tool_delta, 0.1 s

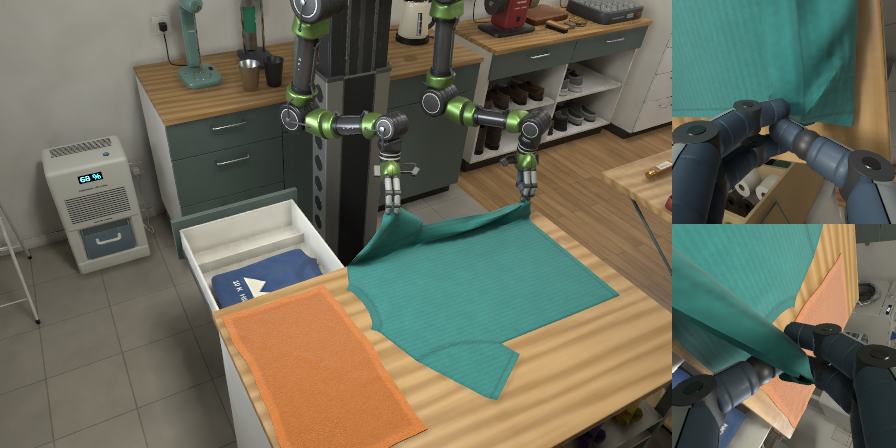R 177 920 1226, 3 60 -80, 3 -80 -60, 0, tips 0 0 139, 12 9 145, -12 8 145. L 628 1006 1429, 6 85 -52, -10 52 85, 0, tips 0 -1 139, 12 -5 145, -12 0 143. Base. Camera 1901, 1 62 78, 100 -2 0

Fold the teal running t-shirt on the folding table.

R522526547507502498500t500516490i500480490m500481490 L492479516497494487500t500482489i500520489m500516491 B500500500
